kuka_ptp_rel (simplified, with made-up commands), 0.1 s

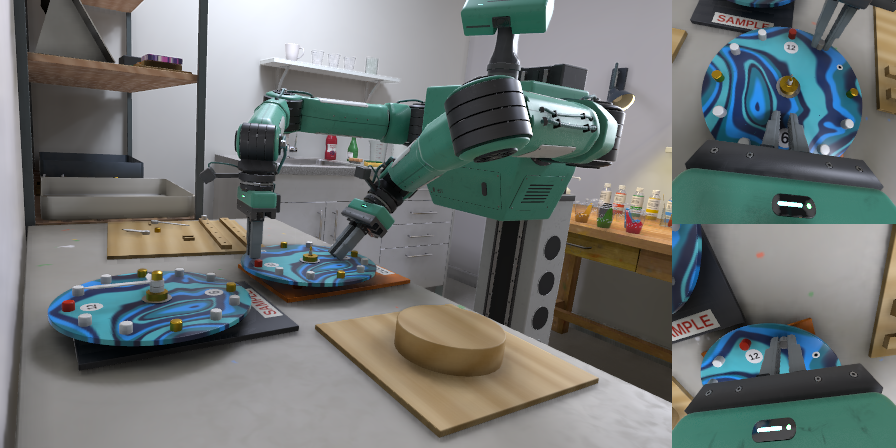R joints 92 17 -102 81 -87 78 -112, 641 -35 52, 0 1 -100, -8 -100 -1, 12. L joints 91 16 -113 128 38 -92 120, 478 16 52, 68 0 -73, 0 -100 0, 13. Torso joints 564. Base. Camera 962 800 292, -51 -84 -19, -86 50 8

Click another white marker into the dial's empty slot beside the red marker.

R: PTP_REL {A1 0.15, A2 0.02, A3 0.08, A4 0.04, A5 0.11, A6 0.15, A7 0.00}
R: GRIP(0.0)
L: GRIP(12.7)
